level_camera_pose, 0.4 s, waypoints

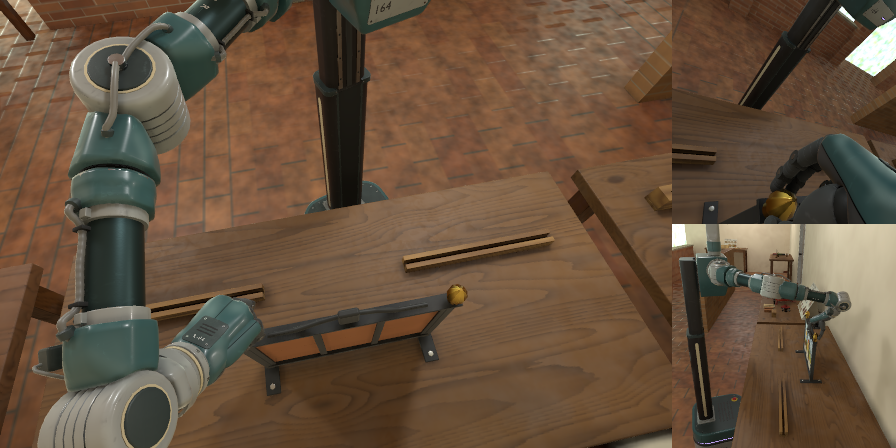R -166 500 100, -1 100 1, 36 0 93, 20, tips 15 29 124, 24 63 125, 6 65 125, -10 40 63, -21 39 57. Base. Camera 775, -3 87 50, 100 3 0
R459625275499600501536500593020t500500500i500500500m500500500r500500500l500500500 B500500500

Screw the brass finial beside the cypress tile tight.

R459625275499600500595501533006t502515496i498492498m500493498r500500496l501500498
